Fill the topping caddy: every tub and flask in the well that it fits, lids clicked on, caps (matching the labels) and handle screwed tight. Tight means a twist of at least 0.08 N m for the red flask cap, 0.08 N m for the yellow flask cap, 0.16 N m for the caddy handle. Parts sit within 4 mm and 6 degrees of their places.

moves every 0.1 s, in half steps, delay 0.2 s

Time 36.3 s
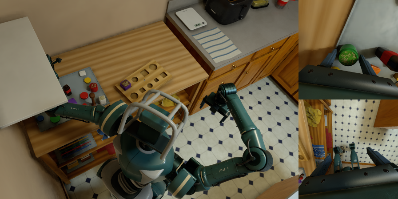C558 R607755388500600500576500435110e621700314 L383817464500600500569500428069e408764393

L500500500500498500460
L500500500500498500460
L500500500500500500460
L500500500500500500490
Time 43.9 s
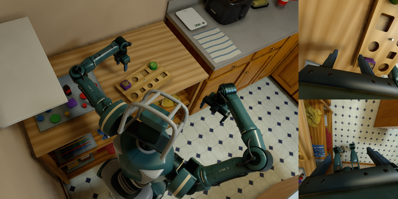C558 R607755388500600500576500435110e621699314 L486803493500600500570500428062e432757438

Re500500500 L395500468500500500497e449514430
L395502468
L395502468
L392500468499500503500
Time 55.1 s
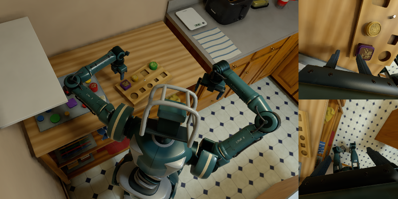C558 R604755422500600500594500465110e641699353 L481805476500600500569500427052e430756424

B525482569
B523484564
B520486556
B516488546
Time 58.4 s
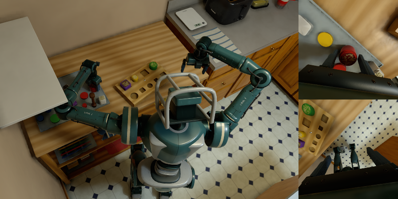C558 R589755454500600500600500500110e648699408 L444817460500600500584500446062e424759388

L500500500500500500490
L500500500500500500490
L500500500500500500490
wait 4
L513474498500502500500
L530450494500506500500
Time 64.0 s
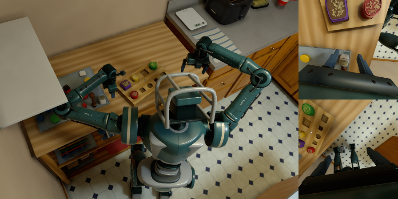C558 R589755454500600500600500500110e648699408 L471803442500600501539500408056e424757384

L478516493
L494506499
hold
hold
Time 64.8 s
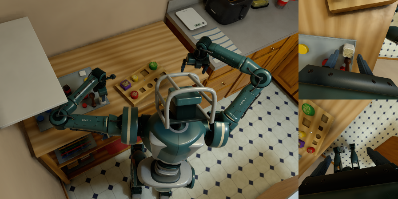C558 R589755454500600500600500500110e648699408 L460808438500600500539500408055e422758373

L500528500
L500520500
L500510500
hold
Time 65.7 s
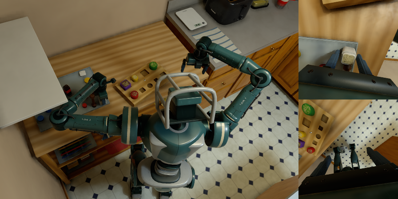C558 R589755454500600500600500500110e648699408 L460817438500600500539500408053e422758373

L500500500500500500490
L500500500500500500490
L500500500500500500490
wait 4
L512474506
L527450515498498501500
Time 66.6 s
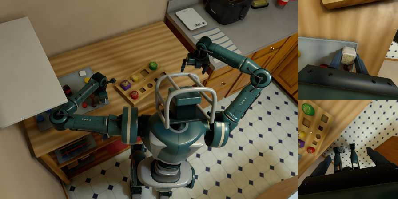C558 R589755454500600500600500500110e648699408 L460817438500600500539500408039e422758373

L552446530498494501500
Re499500498 L574456544499492498500e516490589
L586464550500492500500
L590472552500490500500
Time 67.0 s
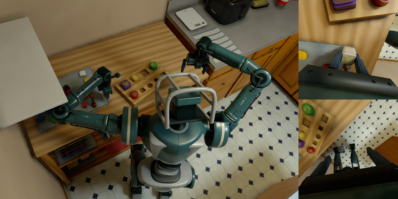C558 R589755454500600500600500500110e648699408 L469808443500600500542500409039e423758381

L594484552499490498500
L593492553502490499500
L593494553502490499500
L591492551502490499500e565486586
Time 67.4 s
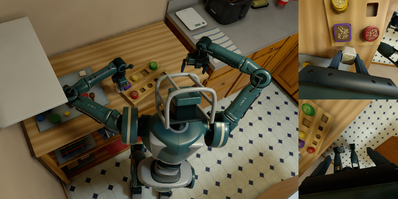C558 R589755454500600500600500500110e648699407 L489803455499600499548500412039e430755404

L590490552500490500500e565482576
L590486552500490500500
L591490551502490499500
L593494553502490499500
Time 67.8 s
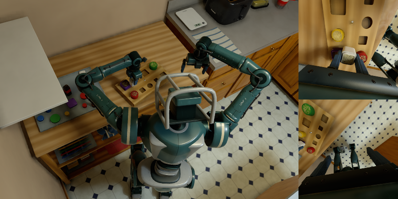C558 R589755454500600500600500500110e648699407 L509801467499600499555500416039e444752424

L591494554502490499500
L593494553502490499500
L594496554500490500500e599488541
L594496554500490500500
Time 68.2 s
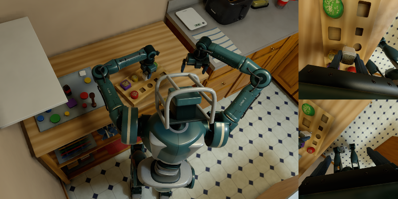C558 R589755454500600500600500500110e648699407 L529799478499600500561500421039e463751438

L591500554502490499500
L583508549502490499500
L563520539502494499500
L540528526502498499500
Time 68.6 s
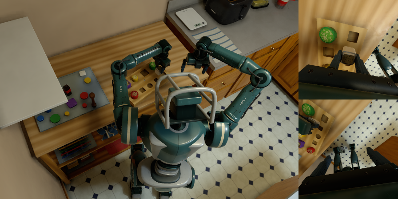C558 R589755454500600500600500500110e648699407 L550799490499600499567500426039e487749446

L516520513
hold
L498500501
hold
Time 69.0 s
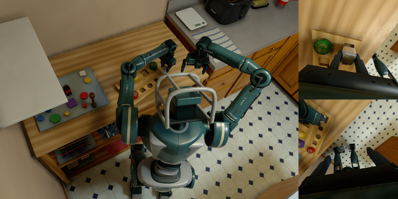C558 R589755454500600500600500500110e648699407 L557803495500600500569500428039e500752447

L500504500
L500516500
L500528500
L500534500
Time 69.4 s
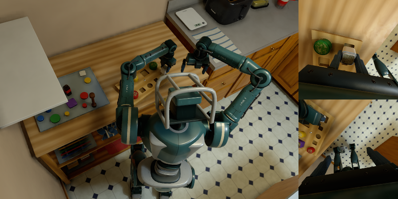C558 R589755454500600500600500500110e648699407 L557804495500600500569500428039e499752447

L500536500
L499534498
L500528500
L500520500
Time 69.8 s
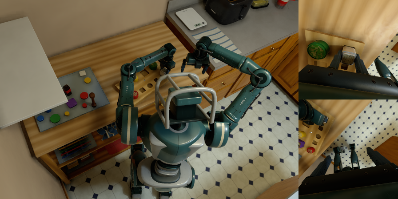C558 R589755454500600500600500500110e648699407 L557811494500600500569500427039e499756447

L500516500e498502501
L500508500e500496500
hold
hold
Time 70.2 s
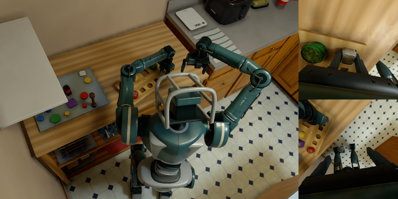C558 R589755454500600500600500500110e648699407 L557816494500600500569500427039e499758447

hold
L500500500500500500510
L500500500500500500509
hold
hold
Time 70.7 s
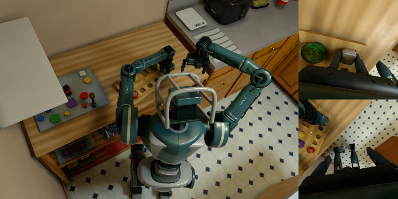C558 R589755454500600500600500500110e648699407 L558816495500600500569500427043e499758447

hold
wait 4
L493472497
L484448494
L454446483500498500500
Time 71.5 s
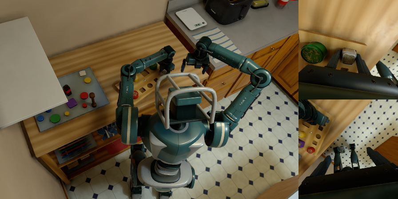C558 R589755454500600500600500500110e648699407 L557815494500600500569500427048e499758447

L425460472
L406478466500496500500e397486481
L402492464500496500500e397494474
L399498463500496500500e398496466
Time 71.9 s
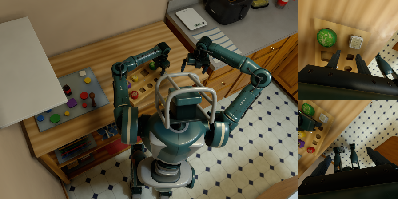C558 R589755454500600500600500500110e648699407 L545805490500600500570500428048e487753446

L400500465498496501500
L399502463498496501500
L399500463497496499500
L401500462497496499500
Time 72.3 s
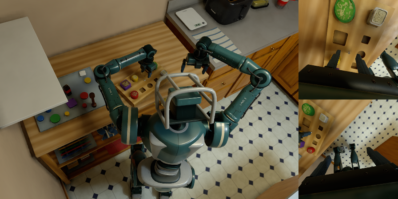C558 R589755454500600500600500500110e648699407 L523804482500600501572501431048e465752439

L402500464500496500503
L400500465500494500500e428500431
L400500465e437498430
L400500465498496501500e441504426
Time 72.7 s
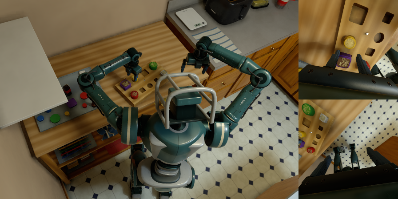C558 R589755454500600500600500500110e648699407 L504804475500600501574500433051e447754426

L400500465499496503500e446508423
L402500464499496503500e455506424
L402500464500496500500e462506424
L400500465500496500500e467502421
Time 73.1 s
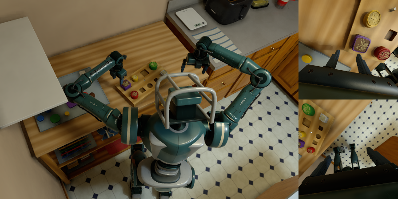C558 R589755454500600500600500500110e648699407 L479804466500600500576500435051e433754409

L400500465500496500500
L402500464498494501500
L402500464
L401500462501496502500
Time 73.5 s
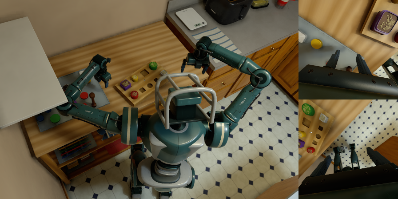C558 R589755454500600500600500500110e648699407 L460804459500600501578500438051e426756391

L401500459501494502500
L403498455
L406498453498496501500
L408500452498496501500
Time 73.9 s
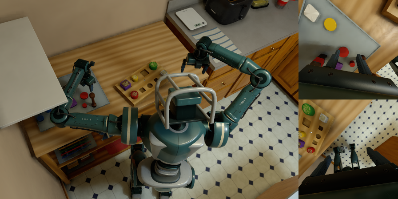C558 R589755454500600500600500500110e648699407 L435804448500600501581500441051e423758376

L407500450500496500500
L407500450501494502500
L407500447
L409500449498496501500
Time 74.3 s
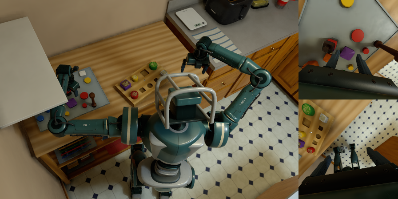C558 R589755454500600500600500500110e648699407 L415804437501600500582500443051e423758364

L409500449500496500500e505506479
L410504451501496502500e505506482
L414506453499496503500e502504492
L432514462
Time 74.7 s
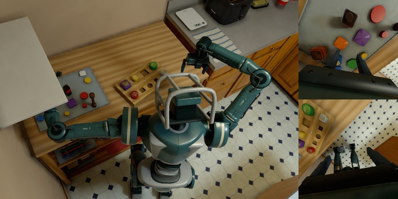C558 R589755454500600500600500500110e648700407 L395804426501600500584500446051e423759357

L456520475
L478514489
L493506497
hold
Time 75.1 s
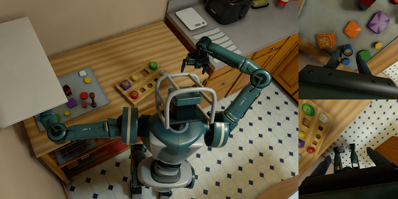C558 R589755454500600500600500500110e648699407 L382807418500600500585500447051e424760356

hold
L503514501500500500497
L503530501
L503536501
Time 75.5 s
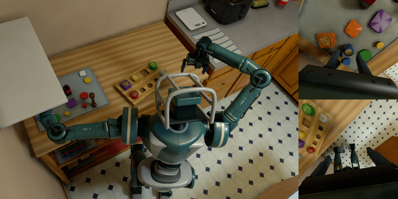C558 R589755454500600500600500500110e648699407 L382808418500600500585500447051e424759356

L503534501
L500526500
L500520500
L500510500
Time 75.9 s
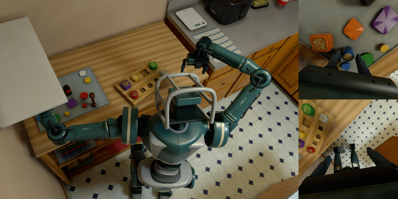C558 R589755454500600500600500500110e648699407 L382814418500600500585500447048e424759355

hold
hold
L500500500500498500460
L500500500500498500460
L500500500500500500460
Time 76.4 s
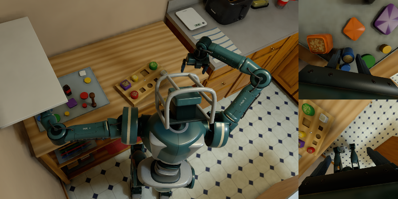C558 R589755454500600500600500500110e648699407 L382817418500600500585500447048e424759355

L500500500500502500464
hold
hold
L503470501
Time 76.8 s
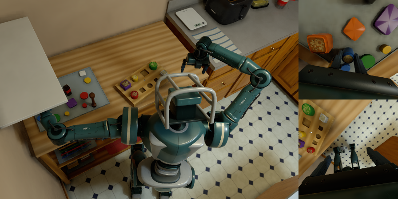C558 R589755454500600500600500500110e648699407 L382817418500600500585500447035e424759355

L512440506
L540438523
L570452541
L589472551499500498500
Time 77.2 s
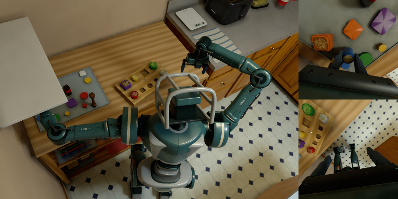C558 R589755454500600500600500500110e648699407 L383810419500600500585500447035e424759355

L595490553
L596498555
L596500555
L596500555
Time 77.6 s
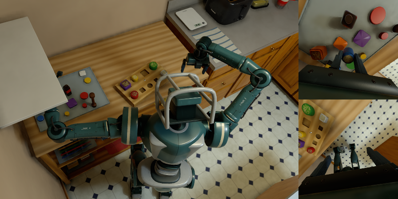C558 R589755454500600500600500500110e648699407 L401804429499600500585500447035e423758358

L598500554
L598498554
L597498552
L601498547
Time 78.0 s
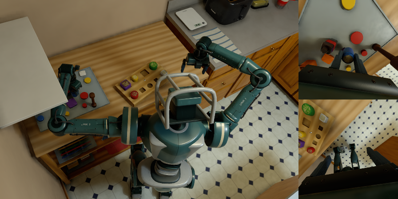C558 R589755454500600500600500500110e648699407 L422804441499600500585500447035e422758367

L603498540e506494561
Re501496502 L606498534501500497500e509488562
L607498528
L606496524
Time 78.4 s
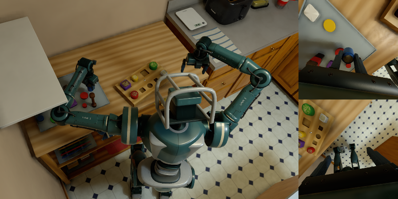C558 R589755454500600500600500501110e648699407 L445803452499600500585501447035e423757381

L608498522
L609498520e530488574
L609498520
L607498521
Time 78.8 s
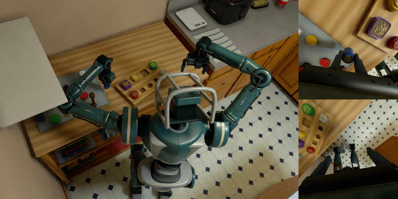C558 R589755454500600500600500500110e648699408 L468803458500600500585500447035e427756396

L607498521
L607492521499500498500
L606484519
L606484519
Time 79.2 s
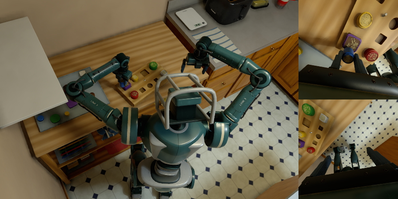C558 R589755454500600500600500500110e648700407 L492802463500600500585501447035e436753413

L607488521e577482568
L605494522e579484562
L601502520e578492553
L578516514
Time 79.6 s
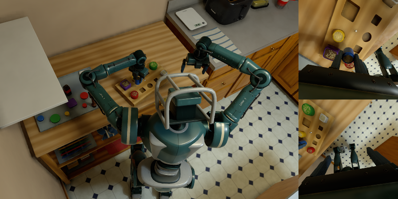C558 R589755454500600500600500501110e648699407 L516799467500600500585500447035e451750430

L548526510
L522518504
L507506500
L500500500
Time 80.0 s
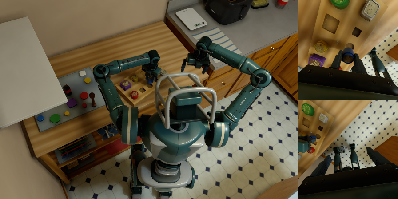C558 R589755454500600500600500500110e648699408 L533802471500600500585500447035e465751439

hold
hold
hold
L500514500
L499530498
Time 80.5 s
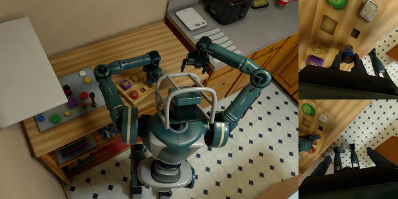C558 R589755454500600500600500500110e648699407 L534803471500600500585500447035e466751439

L499536498
L500536500
L500534500
L500528500
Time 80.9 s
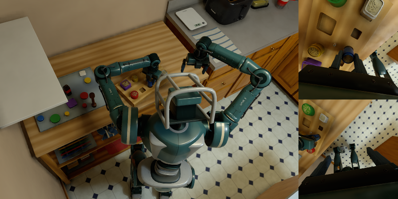C558 R589755454500600500600500500110e648699407 L534809471500600500585500447035e466754439

L500522500
L500516500
L500508500
hold
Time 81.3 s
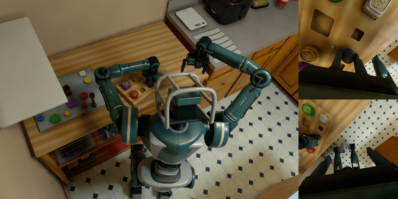C558 R589755454500600500600500500110e648699407 L534815471500600500585500447035e466757439

hold
L500502500500500500510
hold
hold
hold
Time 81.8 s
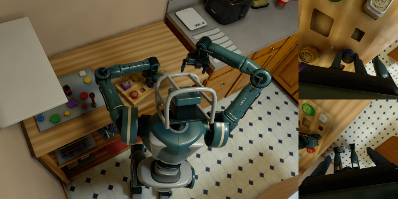C558 R589755454500600500600500500110e648699407 L534816471500600500585500447039e466757439

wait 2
L500468500
L493440497500498500500
L464434491500492500500e470462482
L433446483498482501500
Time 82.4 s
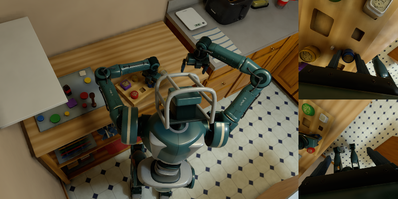C558 R589755454500600500600500500110e648699407 L534813471500600500585500447045e466756439

L412468478498472501500
L402490475499466498500
L397502474500464500500
L397506474498464501503
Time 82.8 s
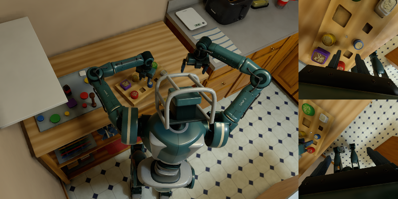C558 R589755454500600500600500500110e648700407 L521802467500600500591500459045e455751432

L397506474498464501500e432504423
L397504474500464500500e439502418
L398500476500464500500
L397502474498464501500
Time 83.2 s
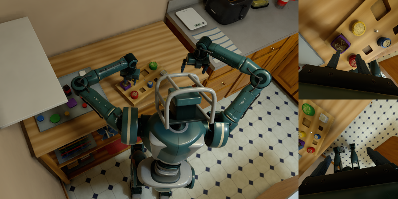C558 R589755454500600500600500500110e648699407 L498803461500600500599500486048e438753416

L397502474498464501500
L397502474500464500500
L398502476500464500500
L398502476498464501500
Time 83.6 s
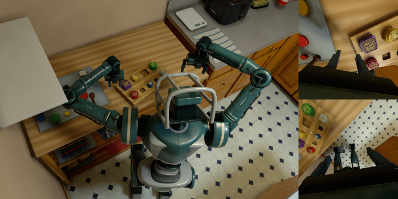C558 R589755454500600500600500500110e648699407 L475803456500600500599500514048e428755398

L398500476498464501500
L397502474501464502500
L397502474501464502500
L396500477500464500500
